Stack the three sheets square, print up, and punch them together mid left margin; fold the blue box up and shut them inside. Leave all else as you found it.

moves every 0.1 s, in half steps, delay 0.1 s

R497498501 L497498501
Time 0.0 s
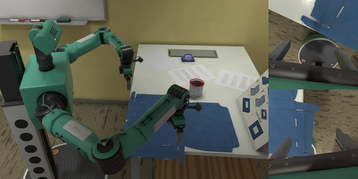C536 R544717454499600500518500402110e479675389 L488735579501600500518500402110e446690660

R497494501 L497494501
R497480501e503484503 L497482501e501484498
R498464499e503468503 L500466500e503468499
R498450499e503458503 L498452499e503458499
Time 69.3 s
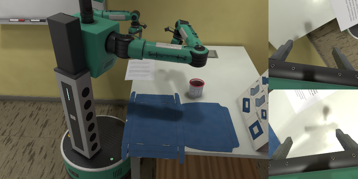C536 R563718643469595498530511595110e585672551 L500735728500600500430500428100e409683739

R548456536517470507500
hold
R497498501
hold
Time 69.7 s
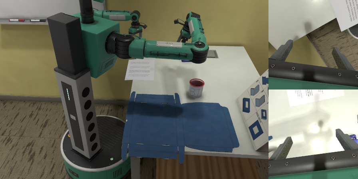C536 R574709652462593503508500600110e586670557 L501736728500600500430500429100e409683739

R501502503501504498475 L494498500500496500500
R513512522497518490500 L465496501500480500500
R524524542492536482500 L432494503500464500500
R527528552489546478500 L414494505500454500500
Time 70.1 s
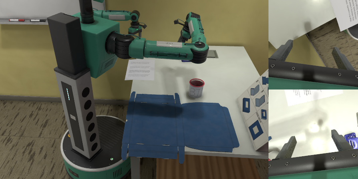C536 R575710653465594504513500599085e586670558 L498735728500600500434500425100e407683740

R529528552490548477500 L412494504500452500500
R531530551488548476500 L415492503500452500500
R534530550488548476500 L415494503499454502500e423496504
R533530552490546477500 L412494504499454502500
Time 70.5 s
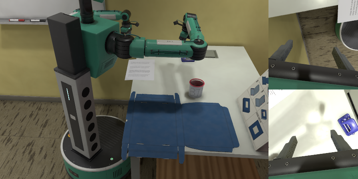C536 R582717664483598505546504589085e587671568 L481734729501600501463501407100e389684742

R532530549492546477500e498500566 L413494502500454500500
R531530551493548484500e496498565 L413494502500452500500
R532530554495552491500e492508568 L415492503499452502500
R536532555498554495500e490516569 L415494503497454501500
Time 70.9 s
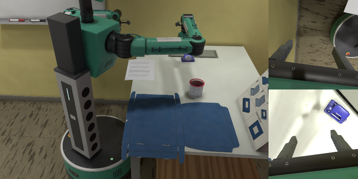C536 R589724675498600501574501568085e586670581 L463733729501600501497501400100e371683741

R538534556501552498500e488516568 L417492504500454500500
R536534555501552498500e485518571 L415494503500454500500
R535534557501554498500e480520572 L421494503499456502500
R535534557503554499500e477518573 L450496502499472502500
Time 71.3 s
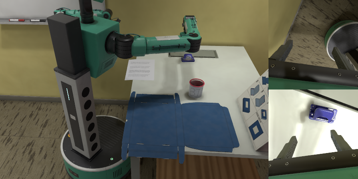C536 R597731688500600499594500535085e584674595 L445732730501600501531500405100e353681737

R535532553502550501500e475514574 L481498499
R522522530500530500500
R508508512501512498500 L501498498500500500500
R501498498
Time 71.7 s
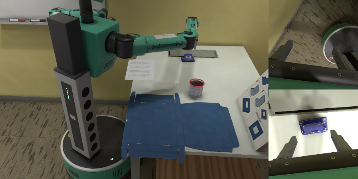C536 R603738698500600499600500502085e580676608 L439732730500600500542500409100e347680735

hold
hold
hold
hold
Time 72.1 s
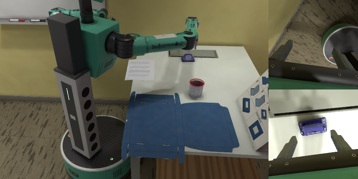C536 R604738698500600500600500501085e580676607 L439731730500600500542500409100e347680735

R501498498 L501500498
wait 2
R498498499
hold
R498508499500498500500
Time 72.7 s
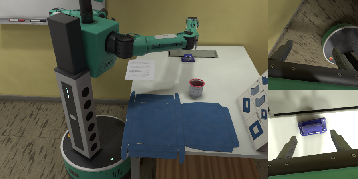C536 R604738698500600500600500501085e580676608 L439732730500600500542500409100e347681735

R495526502
R494540504500498500500
R494542504500498500500
R496540500
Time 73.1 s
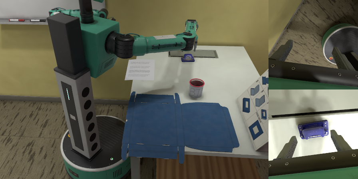C536 R603744699500600500600500503085e579679609 L439732730500600500542500409100e347681735

R496542499500498500500
R499534497
hold
hold
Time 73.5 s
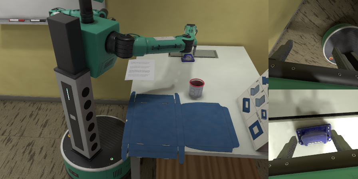C536 R603752699500600499600500504085e578683610 L439732730500600500542500409100e347681735

R498496499
R498498499502500501460
R500498500502500501460
R501498498500500500460
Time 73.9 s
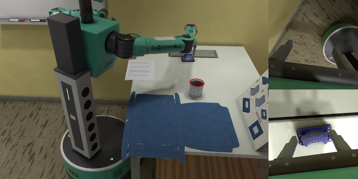C536 R603752700500600500600500504072e578683610 L439732730500600500542500409100e347681735

R499498497500500500475
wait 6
R499496497
hold
hold
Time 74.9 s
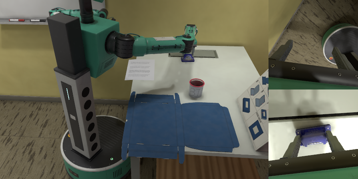C536 R603752699500600500600500504064e578683610 L439732730500600500542500409100e347681735

hold
R498462499
R491432496500498500500
R456436487501486498500e514466480
R417464476500472500500e517478464
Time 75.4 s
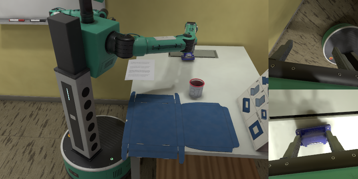C536 R602745700500600500600500504064e579681608 L439732730500600500542500409100e347681735

R397478472500464500500
R394480473499464502500
R394480473499464502500
R393480471499464502500
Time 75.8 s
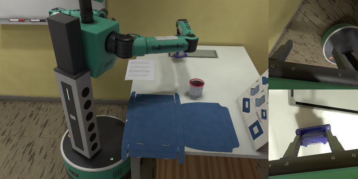C536 R583739694501600501596499526064e582677600 L439732730500600500542500409100e347681735

R393480471499464502500
R393480471500464500500
R393480472500464500500e500490506
R393480472497464501500
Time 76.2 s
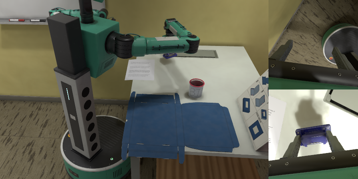C536 R562736688501600501586499550064e583677596 L439732730500600500542500409100e347681735

R393484472497462501500
R393490472499462502500
R391498470499464502500
R391502470500464500500
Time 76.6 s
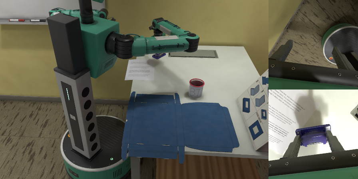C536 R540733682500600500570500572064e583676599 L439732730500600500542500409100e347681735

R393506472500464500500
R393506472499464502500e481506548
R393506471499464502500e480504550
R394506469500462500500
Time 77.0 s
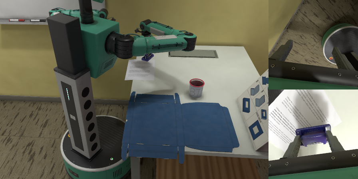C536 R517734676500600500549500587064e580677607 L439732730500600500542500409100e347681735

R392506468500462500500 L499498497
R393506471500464500500
R393506471500464500500
R402504472499466502500
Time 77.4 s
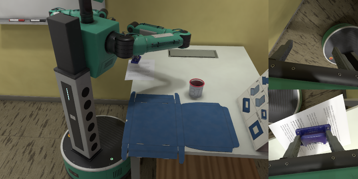C536 R495736670501600500524500597064e574680619 L439732730500600500542500409100e347681735

R436502481499478502500
hold
R499498497
hold
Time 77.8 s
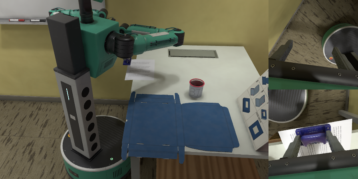C536 R481737666500600500507500600064e567682629 L439732730500600500542500409100e347681735

R494498498
R463506500
R433520501
R433544501
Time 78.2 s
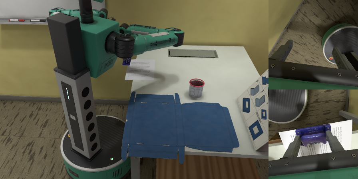C536 R479737666500600500508500600064e565682632 L439732730500600500542500409100e347681735

R454566501
R481582499e483544504
R500582496
R514552497
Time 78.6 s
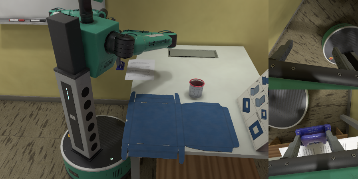C536 R468750667500600500508500600064e557691638 L439732730500600500542500409100e347681735

R519518495
R521496496
R521492496
R520488497
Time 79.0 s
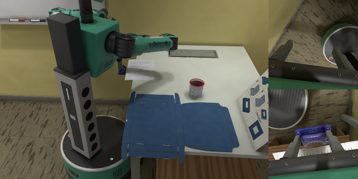C536 R472757666500600500508500600064e559694635 L439732730500600500542500409100e347681735

R516486498
R517484496
R517486496
R519492497
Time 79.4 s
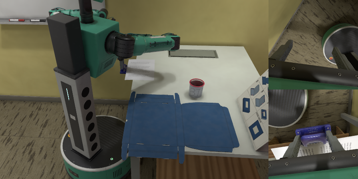C536 R475755666500600500508500600064e562692632 L439732730500600500542500409100e347681735

R521496496
R523498496
R521498496
R521498496
